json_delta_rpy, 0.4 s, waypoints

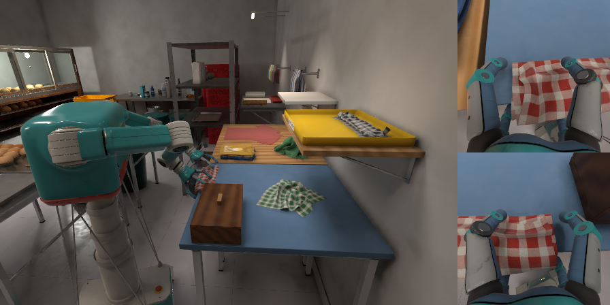R 448 -28 2, 69 -29 -67, -71 -48 -52, 106, tips 0 -61 123, 58 0 123, 0 59 123, -61 0 123. L 517 155 0, 62 -39 -68, 12 -81 58, 108, tips 0 61 124, 60 0 123, 0 -60 123, -61 0 124. Base. Camera 315 -994 567, 25 89 -38, 96 -27 -2

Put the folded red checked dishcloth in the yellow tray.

{"right": {"position": {"x": -2.9, "y": 0.9, "z": 2.7}, "grip": 0.75, "thumb": {"thumb_x": 0.0, "thumb_y": 4.7, "thumb_z": 0.0}, "index": {"index_x": -7.9, "index_y": 0.0, "index_z": 0.0}, "middle": {"middle_x": 0.0, "middle_y": -7.9, "middle_z": 0.0}, "ring": {"ring_x": 8.2, "ring_y": 0.0, "ring_z": 0.1}}, "left": {"position": {"x": -2.3, "y": 1.7, "z": 3.1}, "grip": 0.77, "thumb": {"thumb_x": 0.0, "thumb_y": -5.1, "thumb_z": 0.0}, "index": {"index_x": -6.3, "index_y": 0.0, "index_z": 0.0}, "middle": {"middle_x": 0.0, "middle_y": 6.3, "middle_z": 0.0}, "ring": {"ring_x": 4.8, "ring_y": 0.0, "ring_z": 0.0}}, "base": {"forward": -0.3, "left": 0.0, "turn_left": 0.0}}
